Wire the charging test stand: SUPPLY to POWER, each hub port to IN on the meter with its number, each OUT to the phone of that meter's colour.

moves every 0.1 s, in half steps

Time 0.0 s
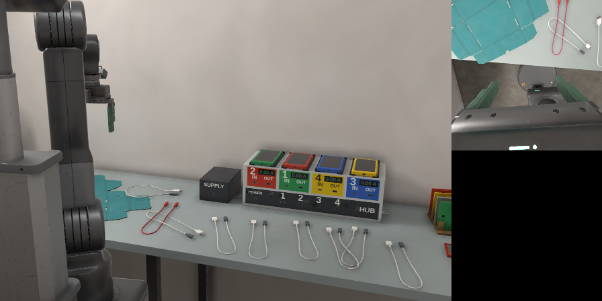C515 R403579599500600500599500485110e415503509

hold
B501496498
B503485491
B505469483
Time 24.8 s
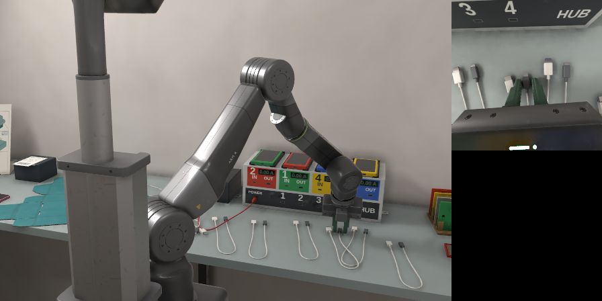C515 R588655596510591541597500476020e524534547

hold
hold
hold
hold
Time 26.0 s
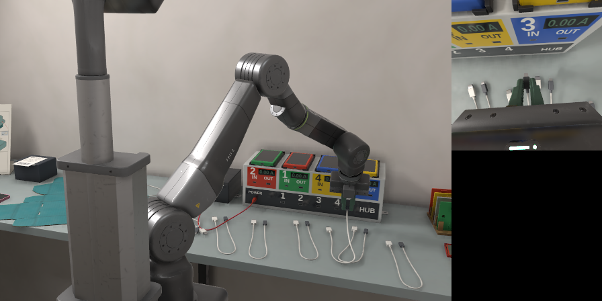C515 R596638605512590541596501472011e520531546

R532450540500506500500
R525464534
R517482528500502500500
R510500522
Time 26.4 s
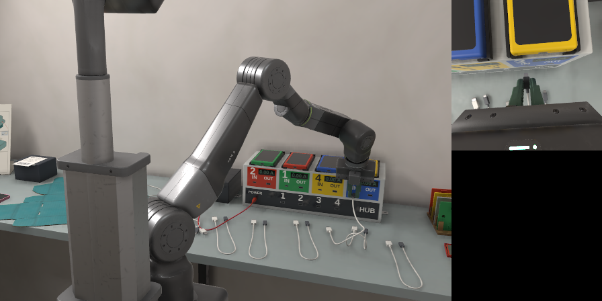C515 R601632612512591540595501469011e522533549

R506506514502502499500
hold
R498498499
hold
hold
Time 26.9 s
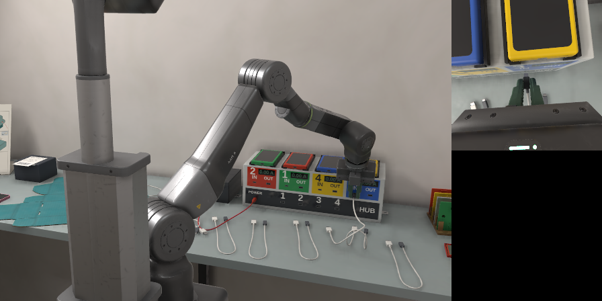C515 R602633613513590541595501469011e522535550

R498498501498500501500
R498498501496500501500
R498498501494500500500
R498498501
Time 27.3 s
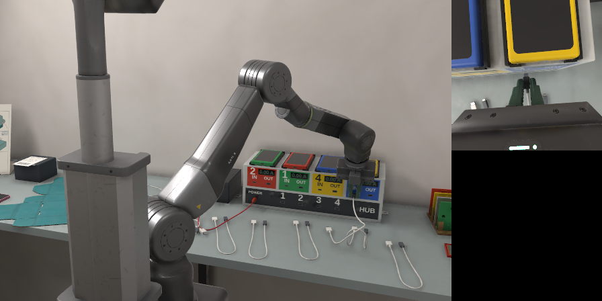C515 R602633614512592538595500469011e522535551

R499498502498500499500
R499496504
R501496513
R505498520
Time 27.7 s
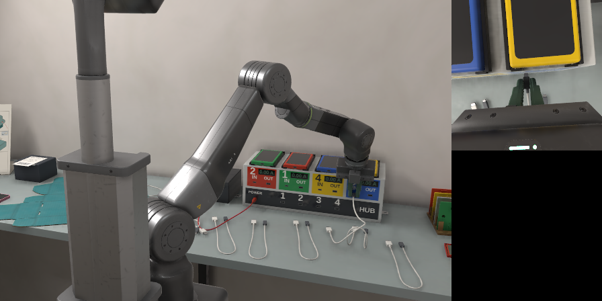C515 R602633615512592537595500469011e523536552

R506498523
R505498524
R504498522
hold
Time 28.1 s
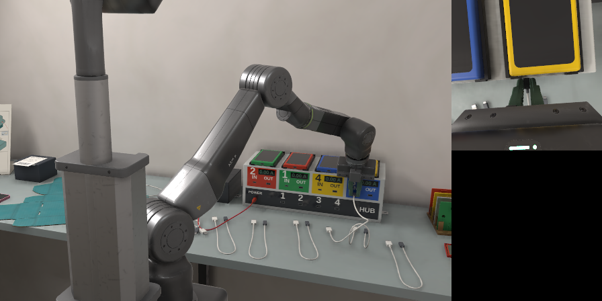C515 R603633616511593535595501468011e524539554

R502498509
R499498498
R497498497
hold
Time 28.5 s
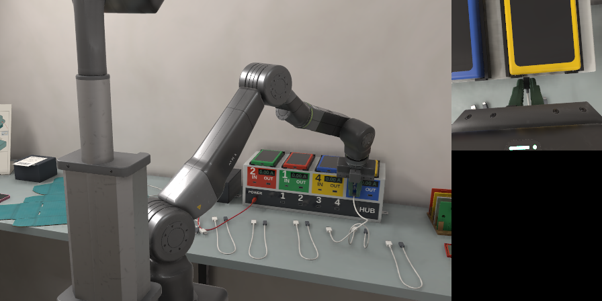C515 R603633616512592537595500469011e523537553

hold
R496498499500500500512
hold
R496498499
hold
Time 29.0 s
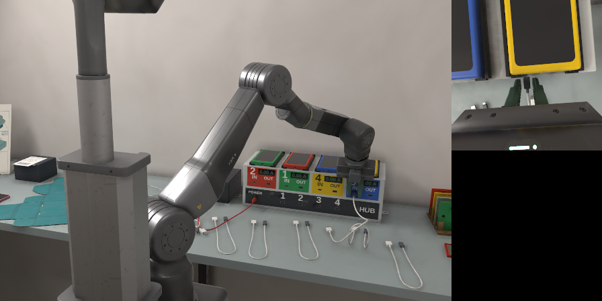C515 R603633616513592537595500468023e523537553

R496496499
R495486494
R495474488
R488468478500498500500
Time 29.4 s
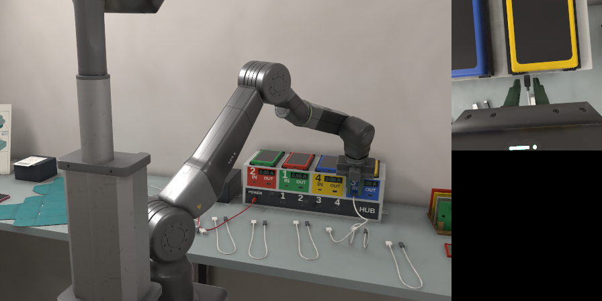C515 R602631615513592537595500468023e522536552

R476472466500494500500
R463484454502490499500
R456500444502488499500
R446508435502486501500
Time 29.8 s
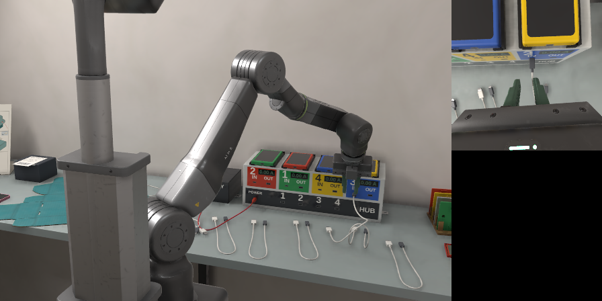C515 R596628606511591539597500475023e517528545

R439514430502484501500
R436526432502482501500
R444540442500480500500
R459556468500482500500
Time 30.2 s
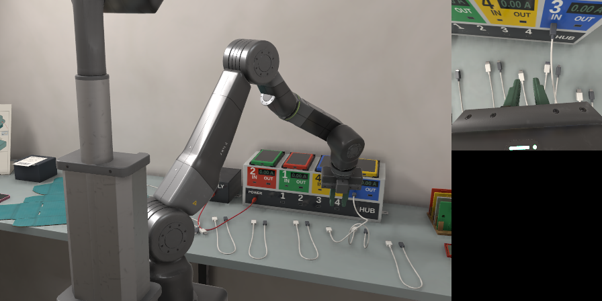C515 R584632593506591541599500486023e513522538

R476562491502486501500
R487552502502492501500
R494534505500496500500
R497514503
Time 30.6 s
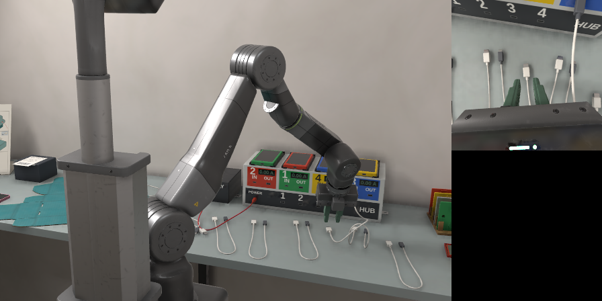C515 R580645592502591542600500495023e517526541

R498502501
hold
hold
R499508504
R499518510
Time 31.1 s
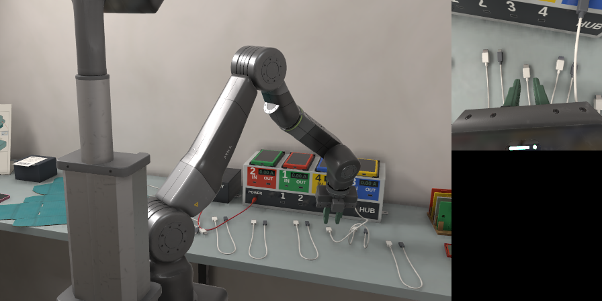C515 R580646592502591542600500495023e518527541

R499530516
R498536520
R499530518
R498520514
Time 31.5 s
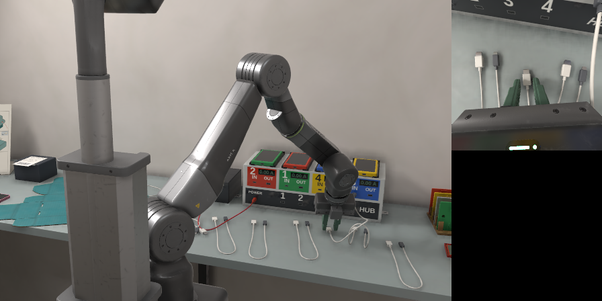C515 R580654596502591542600500495023e521531546

R498510506
hold
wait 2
R498498499500500500477
hold
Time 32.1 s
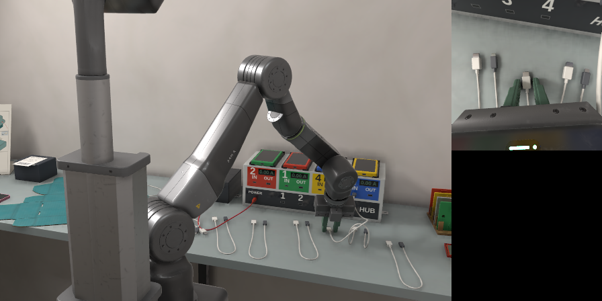C515 R580655597502591542600500495023e522532547

hold
hold
hold
hold
R496490499
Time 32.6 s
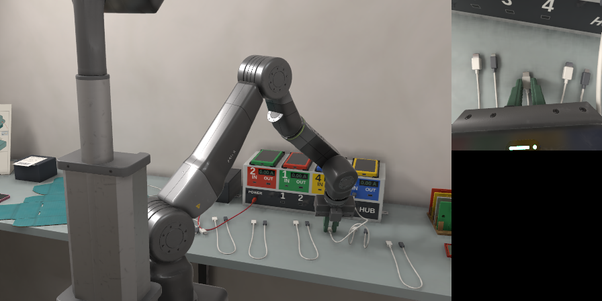C515 R580655597502591542600500495015e522532547

R497474497
R494466505500502500500
R492468521500508500500
R487472544500516500500
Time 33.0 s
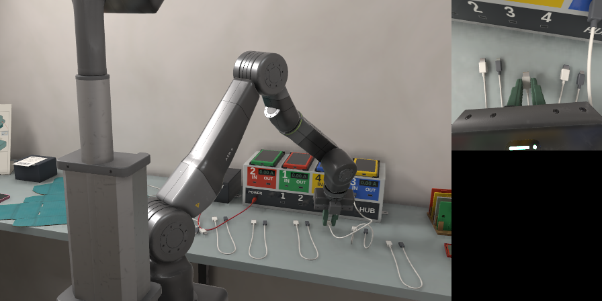C515 R580649599503591542600500493015e519529546

R481478565501522498500
R476484576501526498500
R478488575501526498500
R487496561500520500500
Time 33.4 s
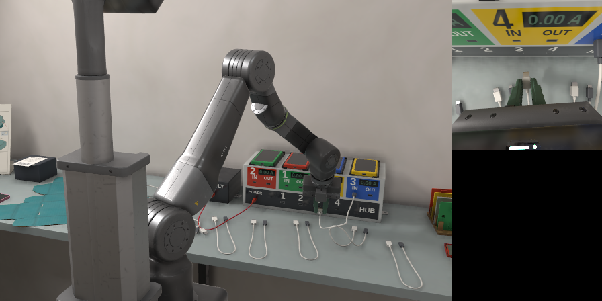C515 R576646615511591541597499475015e512529553

R494510542502512501500
R497514524502506501500
hold
hold
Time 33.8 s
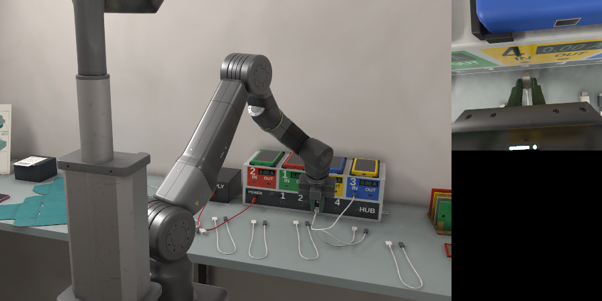C515 R575648621513591540595500469015e511532557

R499498498
hold
hold
R501498502498502499500
R504498509
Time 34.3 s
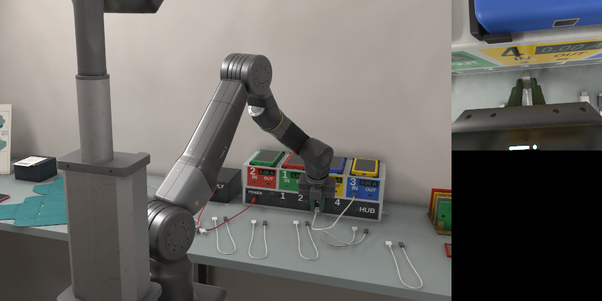C515 R576648621513591540595500469015e512532557

R505500518498502499500
R505498524
R507498527
R510500530
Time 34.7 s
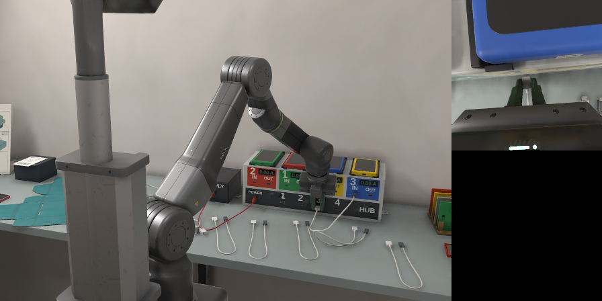C515 R576648624513592537595500468015e512534560

R510500530
R507498521
R504498509
R501498498
